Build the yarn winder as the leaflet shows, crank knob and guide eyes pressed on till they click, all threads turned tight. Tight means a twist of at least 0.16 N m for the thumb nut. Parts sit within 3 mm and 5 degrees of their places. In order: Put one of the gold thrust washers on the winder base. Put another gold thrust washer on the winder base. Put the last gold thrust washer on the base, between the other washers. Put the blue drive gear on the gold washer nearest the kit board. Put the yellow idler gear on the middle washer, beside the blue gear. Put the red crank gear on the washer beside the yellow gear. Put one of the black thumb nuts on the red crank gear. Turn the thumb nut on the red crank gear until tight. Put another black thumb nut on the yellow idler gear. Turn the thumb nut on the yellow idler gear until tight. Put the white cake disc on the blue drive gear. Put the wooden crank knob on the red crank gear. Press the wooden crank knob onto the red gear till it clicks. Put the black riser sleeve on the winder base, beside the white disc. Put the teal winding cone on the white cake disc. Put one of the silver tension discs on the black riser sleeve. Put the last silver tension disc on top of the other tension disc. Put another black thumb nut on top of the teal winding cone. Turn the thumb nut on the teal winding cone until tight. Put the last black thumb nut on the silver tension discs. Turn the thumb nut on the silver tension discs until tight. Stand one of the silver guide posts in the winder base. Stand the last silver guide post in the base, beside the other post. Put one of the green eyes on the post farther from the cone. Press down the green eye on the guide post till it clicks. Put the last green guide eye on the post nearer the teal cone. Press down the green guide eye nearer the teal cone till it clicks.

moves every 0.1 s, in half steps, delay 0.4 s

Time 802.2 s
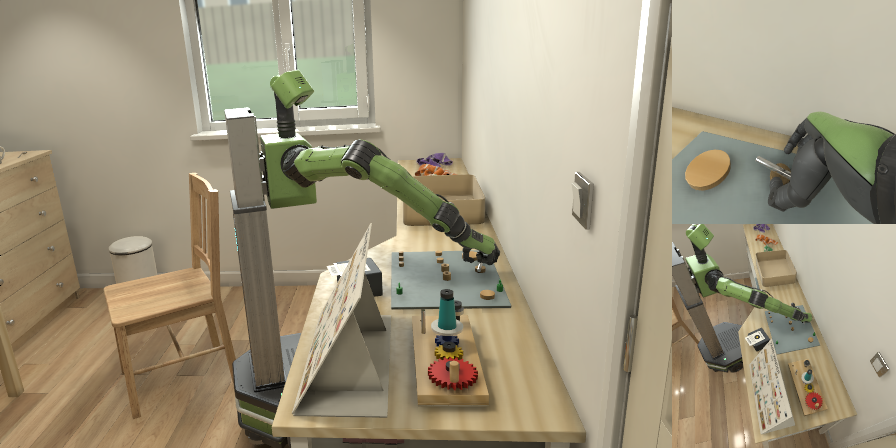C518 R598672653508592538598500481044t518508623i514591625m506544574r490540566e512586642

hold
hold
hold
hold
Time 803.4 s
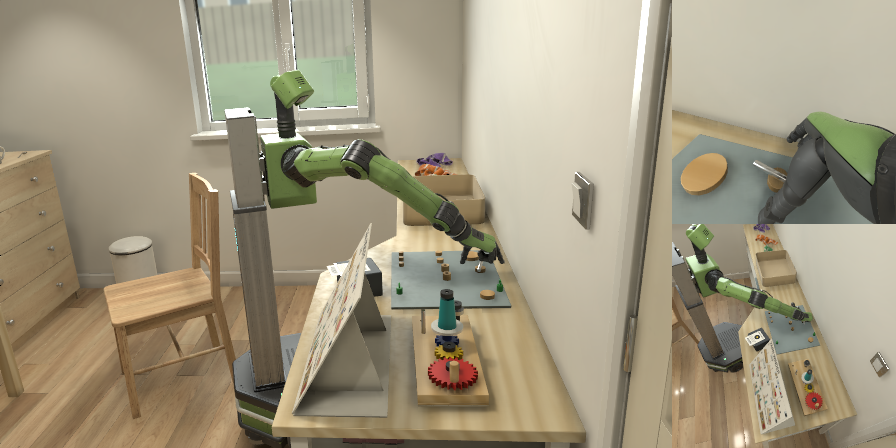C518 R601668651515593534598491481062t515495624i515601625m506544574r490540566e510585641

R501486472473510476500t500513500i500488500
R495492471471512480500t500510500i500489500
R489498472468514483500t500508500i500488500
R486498471467518486500t500508500i500488500
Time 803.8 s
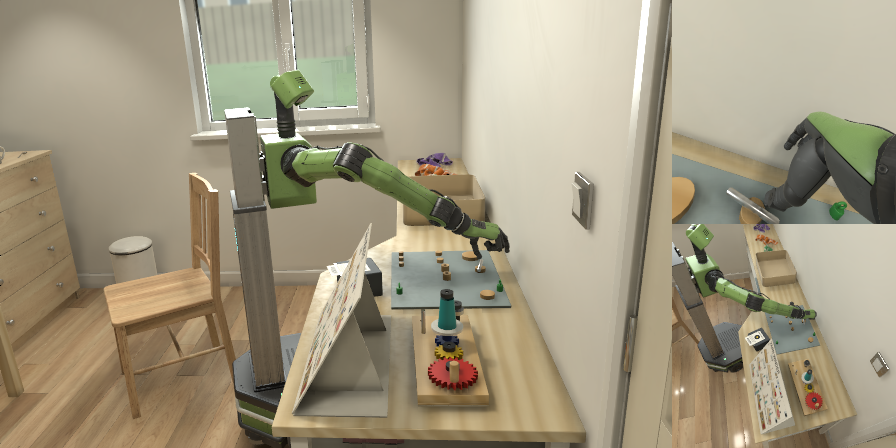C518 R606662646533592521594471481041t515509625i515587626m506544574r490540566e506586638

R481498469469518489500t500500499i500497499
R477498469468520492500t500506498i500493498m500500499r500500499
R472498470469522494500t500501500i500499500m500500501r500500501
R469498469470522498500t500504500i500496500m500500499r500500499
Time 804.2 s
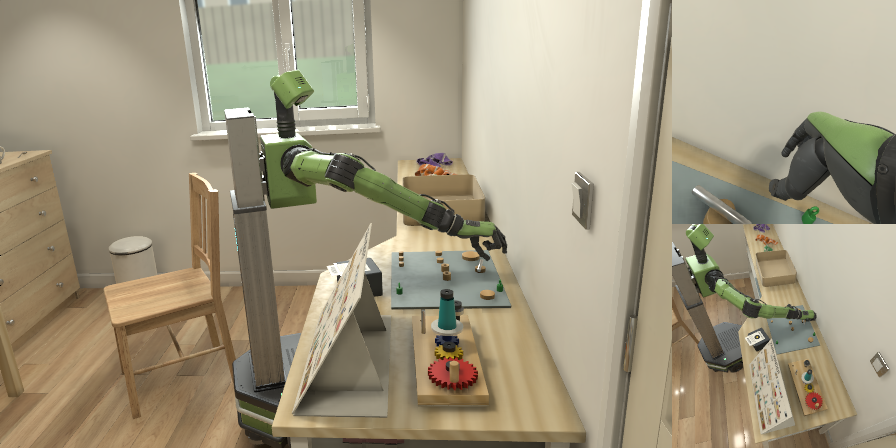C518 R605661639546589498587454481020t515522625i515572626m506544574r490540566e500592633

R465500469470524503500t500506499i501493499m500500497r500500497
R461500466472526506500t500501500i500499500m500500501r500500501e483536493
R459500466473526508500t500501500i499500500m500500501r500500501e476558493
R456502465474526512500t500504499i500497499m500500499r500501499e477562495
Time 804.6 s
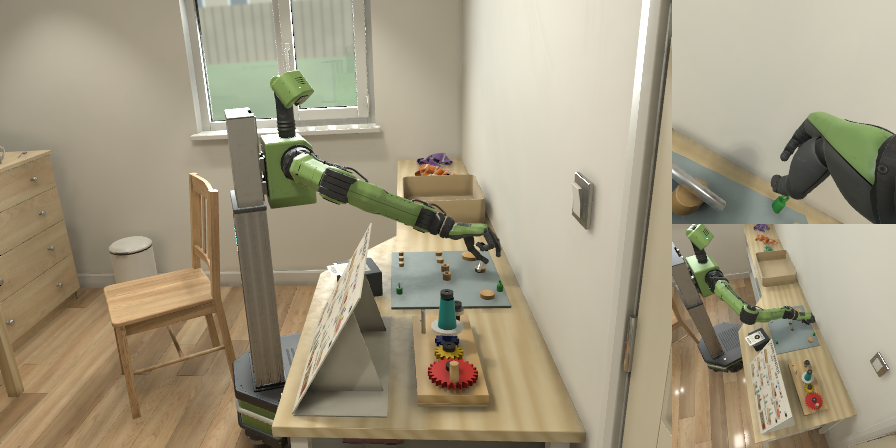C518 R600660631548582469581445479013t515527624i515566625m507544574r490540566e493602630

R455504468476528515500t500499500i500501500m500500501r500500501e482556501
R455504468479528516500t500503500i501497500m500500499r500500499
R454504466480528518500t499496501i499504501m499500502r500500502
R453504464482528521500t500502500i500499500m499500500r500501500
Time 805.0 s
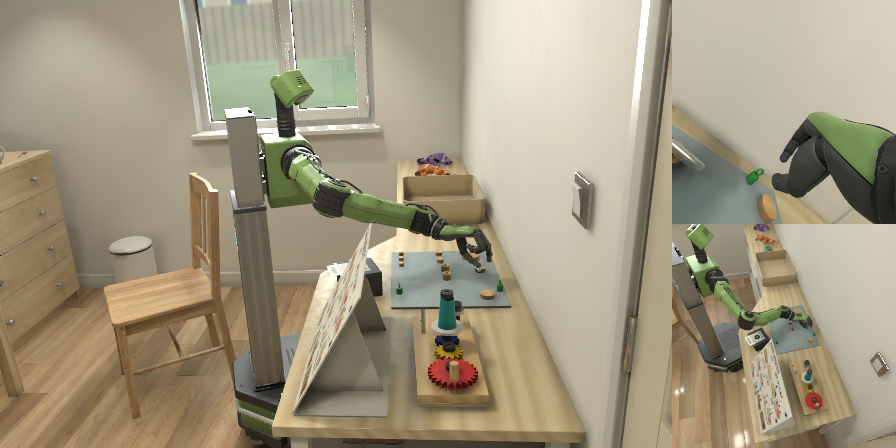C518 R592660624538577448580445476009t515529624i515564625m507544574r490540566e490609629

R454504466485528522500t500498501i499503501m500500501r500500501
R452506467487528523500m500500501
R452504467488528525500
R453506469492528527500
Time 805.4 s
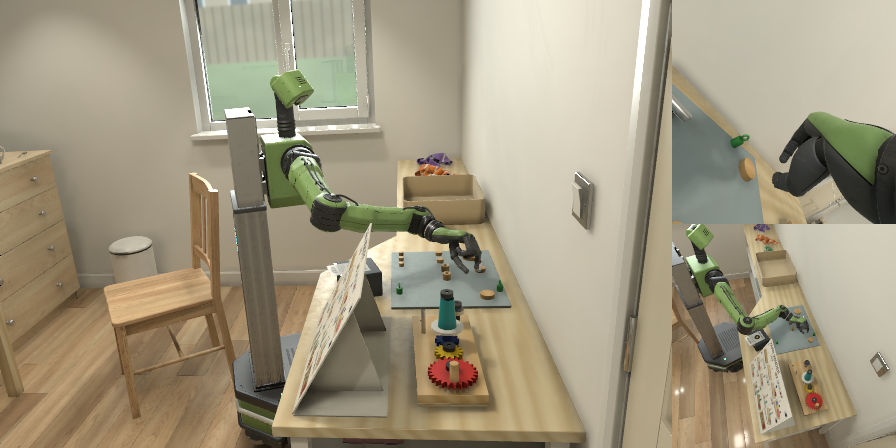C518 R582661617517571432581450468008t515530624i516563625m506543573r490540565e487619629

R453506469494528526500
R453508469495526528500
R452506469496526527500
R452506471499526528500
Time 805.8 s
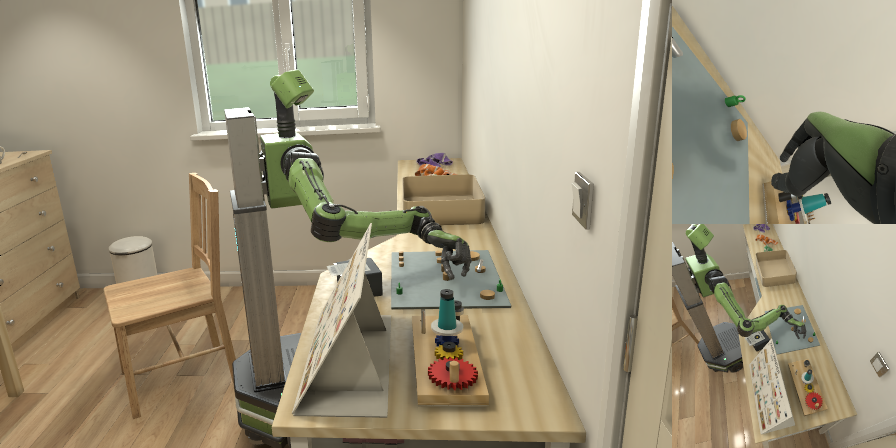C518 R572662610491566425581461456010t515529625i515565626m506543574r490540566e486627630

R452506471499526528500
R451506472500526530500
R451504472502526529500
R453502476504526528500
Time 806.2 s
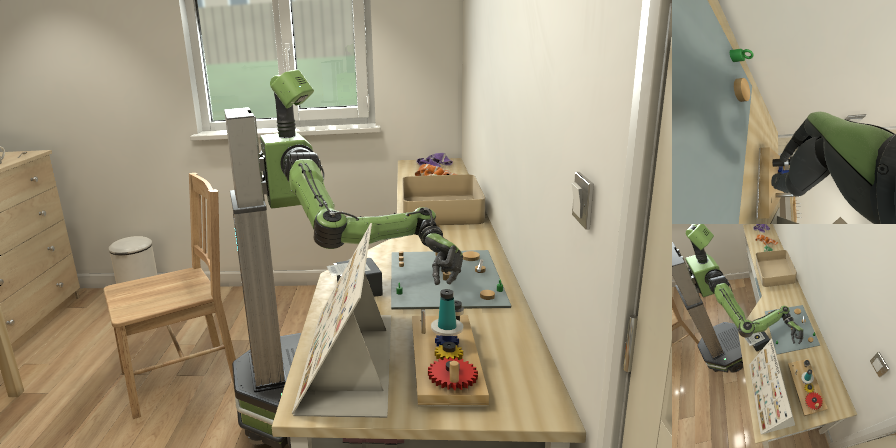C518 R560663603462559428577477440010t515529625i515565626m506543574r490540566e488633633

R456502478503522526500
R461502483503518521500
R476500490502512512500
hold
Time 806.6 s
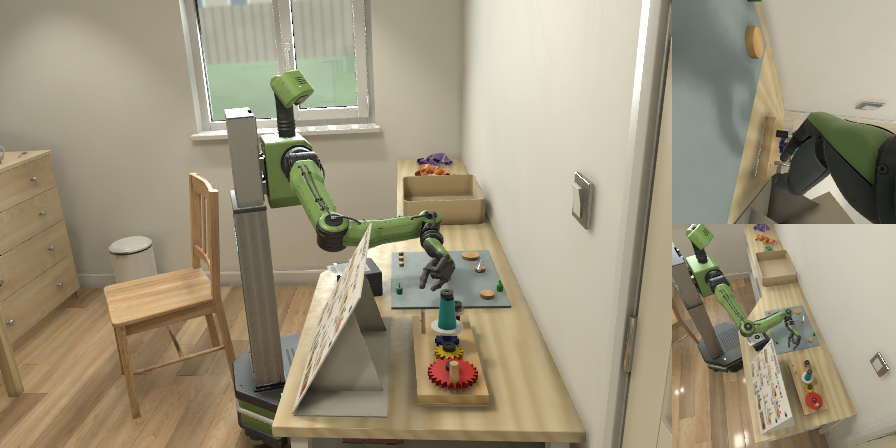C518 R551664598442551437569490428010t515529625i515565626m506543574r490540566e489636634

hold
R500498500
hold
hold
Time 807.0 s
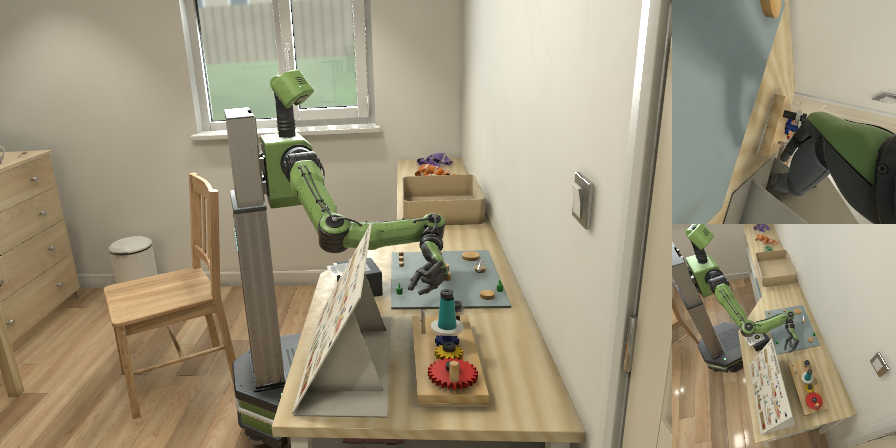C518 R544664595429544445561500421010t515529625i515565626m506543574r490540566e490637635

hold
R501498497
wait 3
B500500501
B500500508
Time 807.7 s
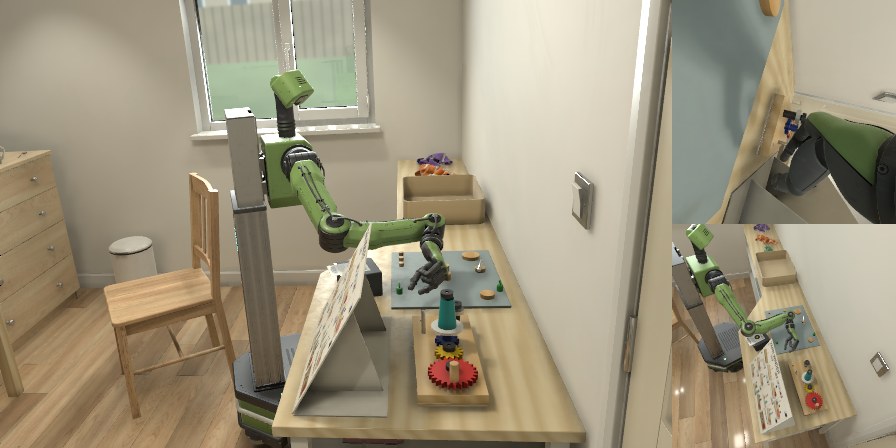C518 R544664595429544445561500421010t515529625i515565626m506543574r490540566e490637635

B500500522
R502500504 B500500540
B500500554
B500500565
R501498502 B500500572
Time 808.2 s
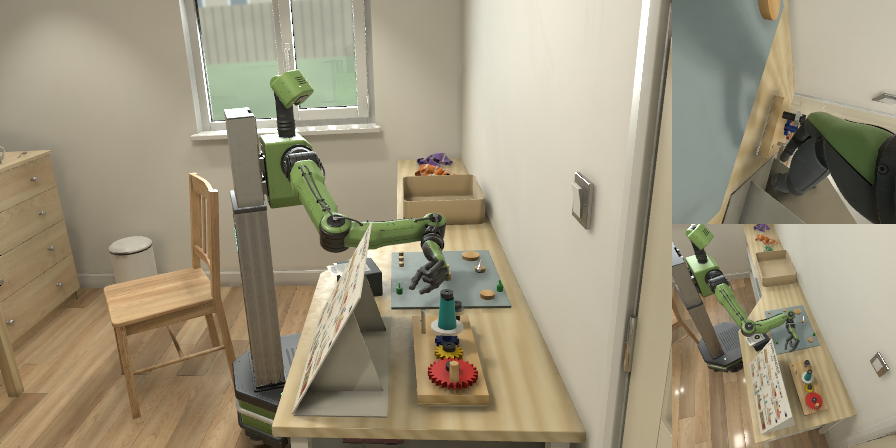C518 R547664597430544443563500422010t515529625i515565626m506543574r490540566e493636636

B500500575
B500500574
B500500569
B500500561
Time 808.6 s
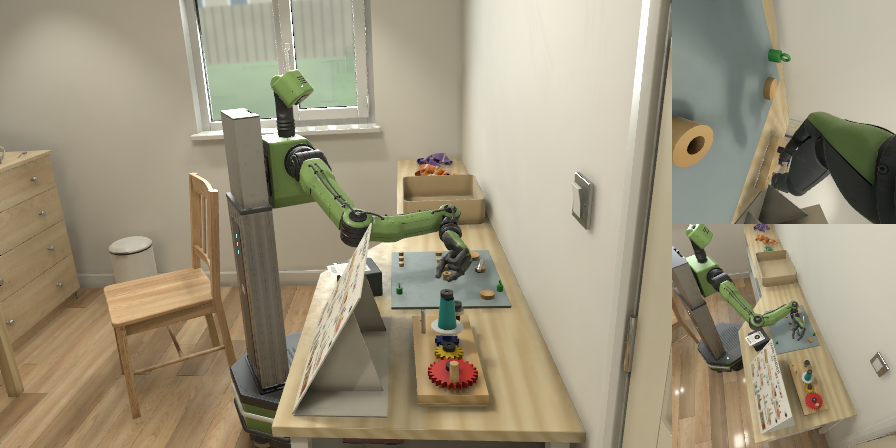C518 R568664616439544434574500433010t515529625i515565626m506543574r490540566e506637644

B500500548
B500500534
R498500498 B500500517
hold
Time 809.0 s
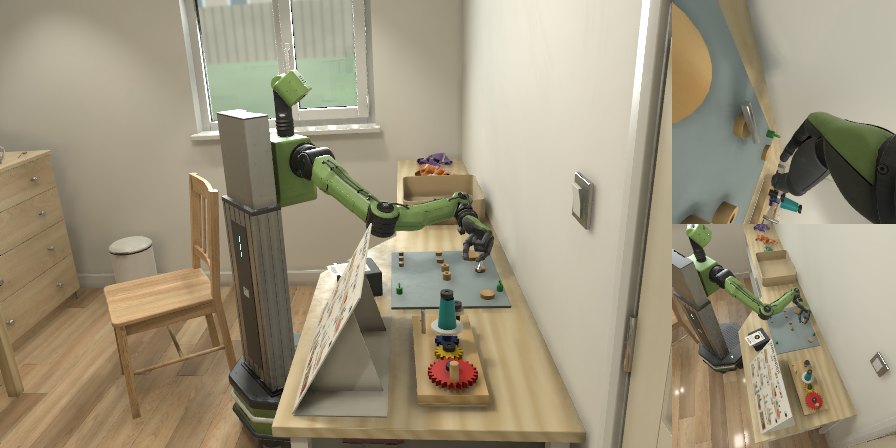C518 R592664645454544423586500449010t515529625i515565626m506543574r490540566e526637660

hold
R500500498
hold
R500500500
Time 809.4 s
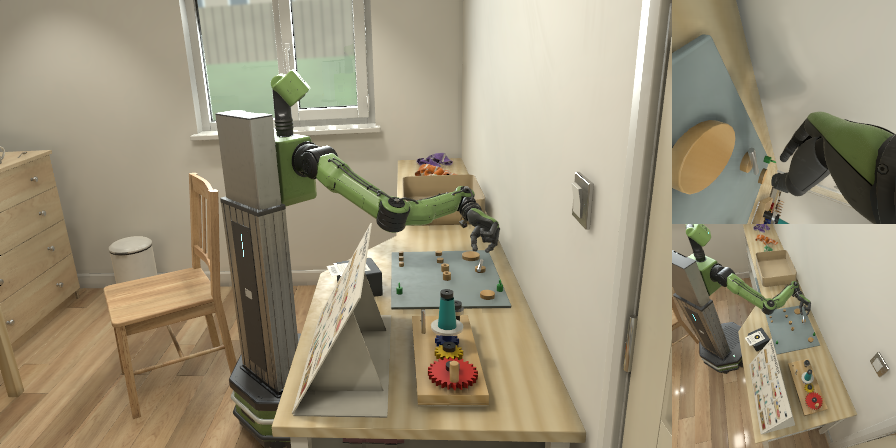C518 R600664659461544419590500456010t515529625i515565626m506543574r490540566e534636670

hold
hold
R500510502500496500500
R498522504500494500500
R498528504500492500500
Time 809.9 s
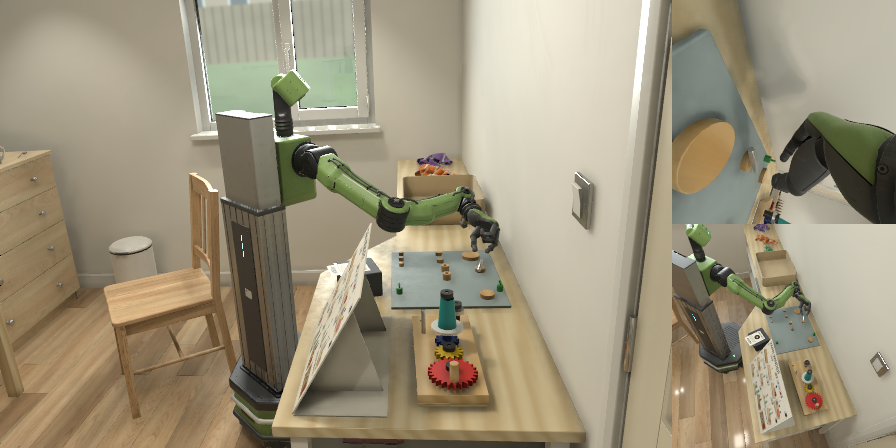C518 R600664658461544419590500456010t515529625i515565626m506543574r490540566e534636670

R498524504500492500500
R500518504500492500500
R498514504500494500500
R500508502
hold
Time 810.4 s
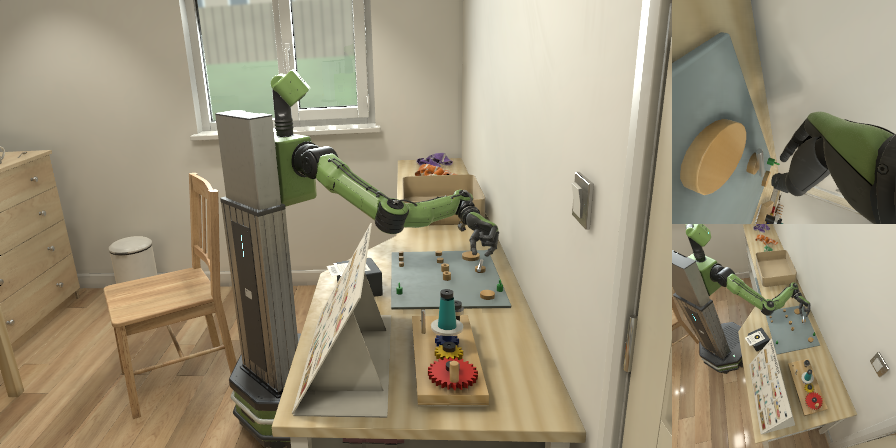C518 R600667658463544418591500459010t515529625i515565626m506543574r490540566e533638669

hold
hold
R498506500498496500500
R498514500498492500500
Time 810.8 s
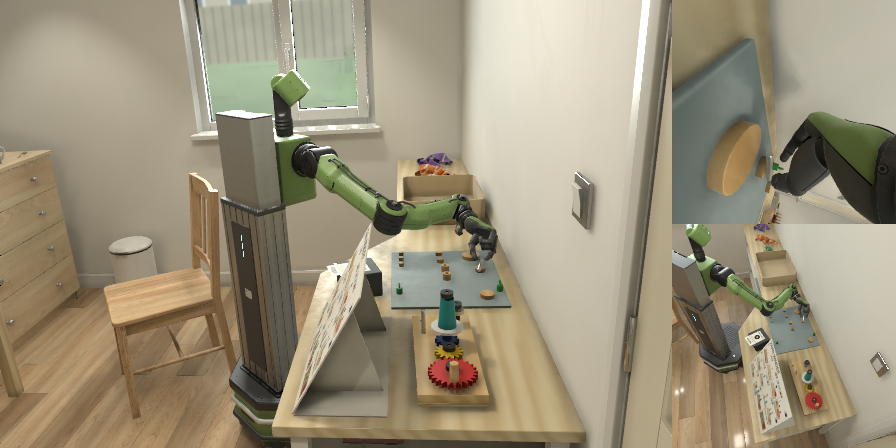C518 R600670659467544416593500463010t515529625i515565626m506543574r490540566e532638669

R498516500498492500500
R500514500500494500500
R500512502500494500500
R500510502
hold
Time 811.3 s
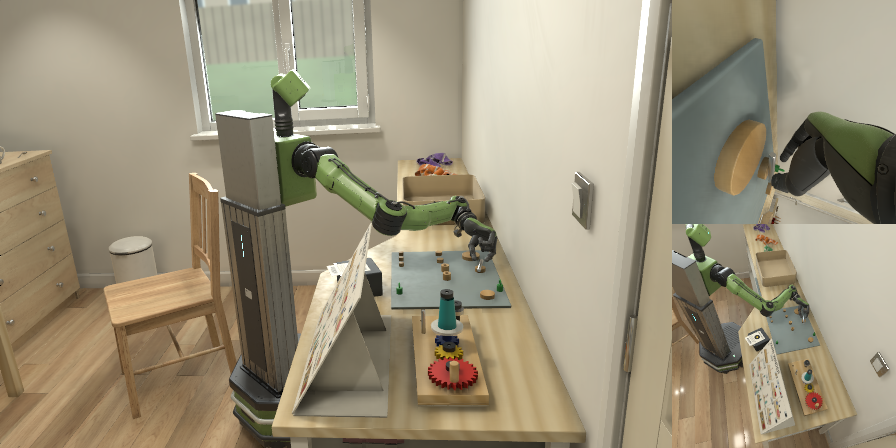C518 R600672659470543415594500466010t515529625i515565626m506543574r490540566e531638668

hold
hold
R500500500
Rt500505500i501495500
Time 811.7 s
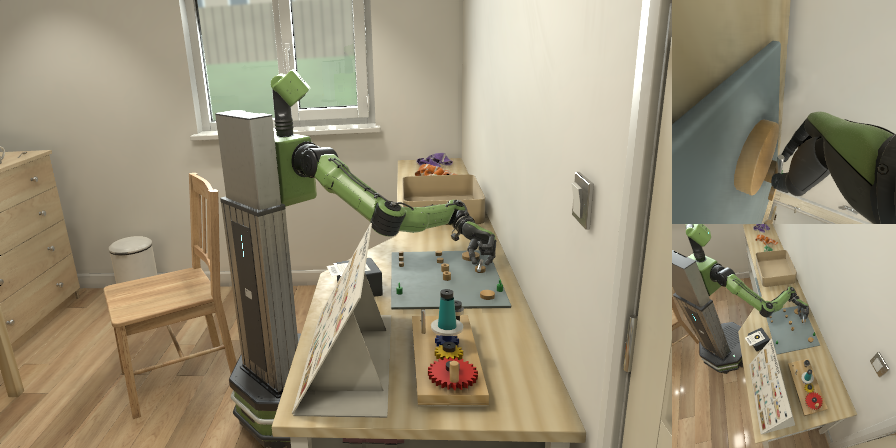C518 R600675659473543414595500470010t515529625i515565626m506543574r490540566e530638667

Rt500506500i501494500
Rt500506500i501494500
Rt500505500i500494500
Rt500505500i500494500
R500500500500498500500t500503500
Rt500505498i501495498m500500499
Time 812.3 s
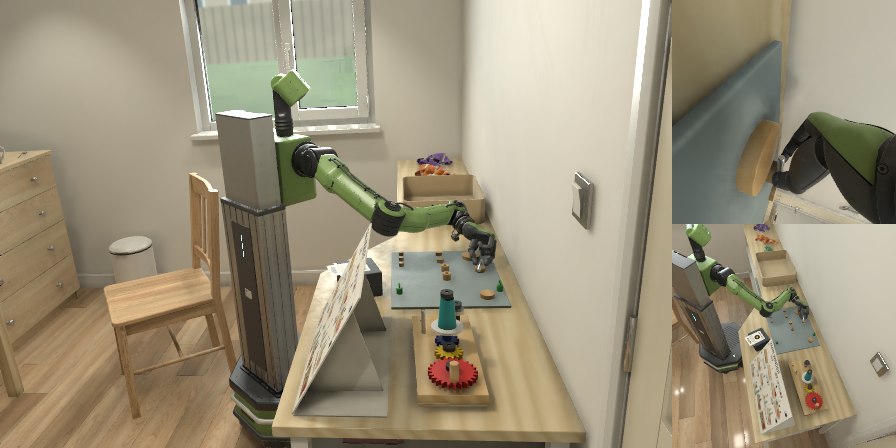C518 R600675659473543414595500470003t515534625i516560626m506543574r490540566e530638667

Rt501509496i502491496m500500497r500500497
Rt501511496i502490496
Rt501511496i501489496m500500497r500500497
Rm500500497r500500497
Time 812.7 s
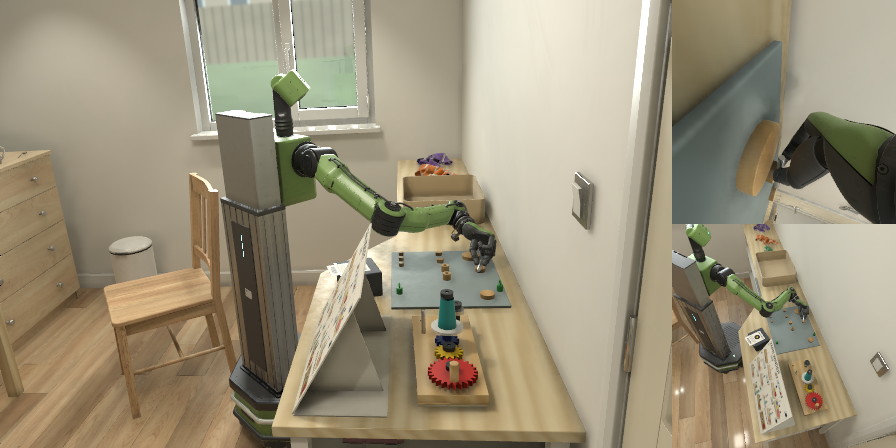C518 R600675659473543414595500470000t515536625i516557627m506543574r490540566e530638667

Rm500500497
Rm500500497r500500497
hold
Rm500500497r500501497
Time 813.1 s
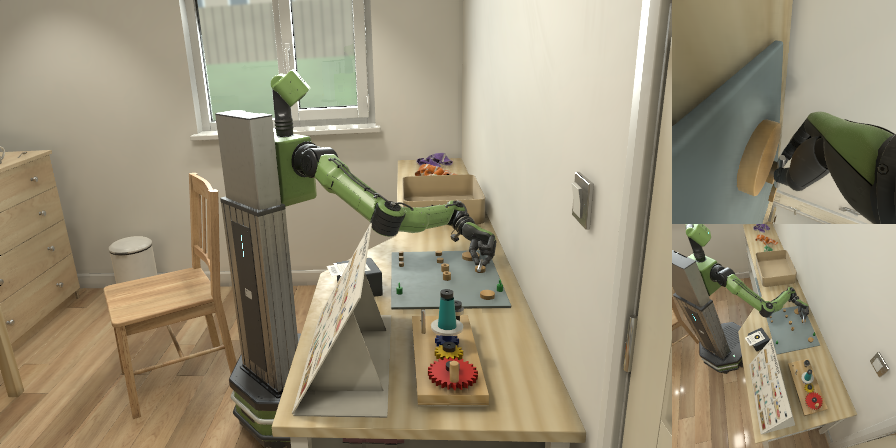C518 R600675659473543414595500470000t515537624i516556626m506544571r490540563e530638667

hold
R500494500500502500500t502510497m500500497r500501498
R500490500500504500500
R500486500500506500500m500500497r500501498
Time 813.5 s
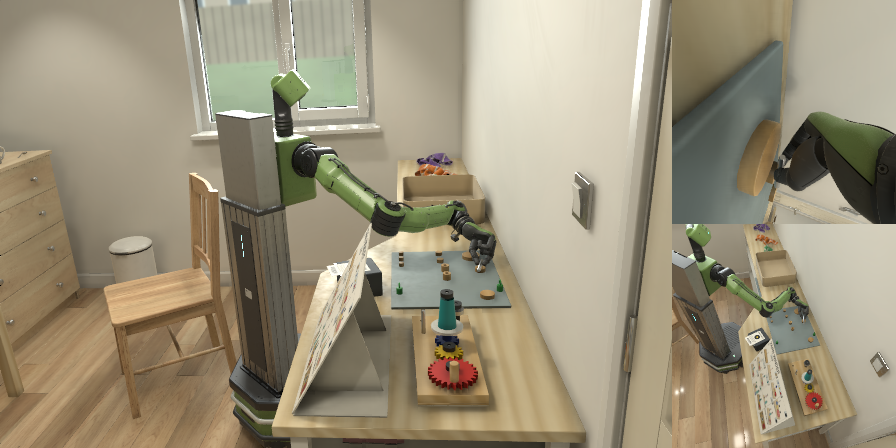C518 R600675659473543414595500470000t515537624i516556626m506544568r490540559e530638667

R500484500500506500500
R500480500500506500500
R500476500500508500500
R500472500500508500500
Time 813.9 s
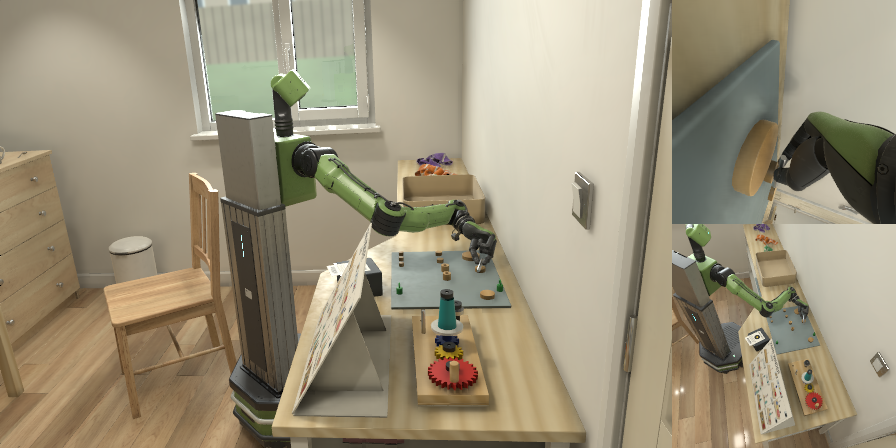C518 R600674659472543414595500469000t515537624i516556626m506544565r490542557e530638667

R500470500500508500500
R500478500500506500500
hold
hold
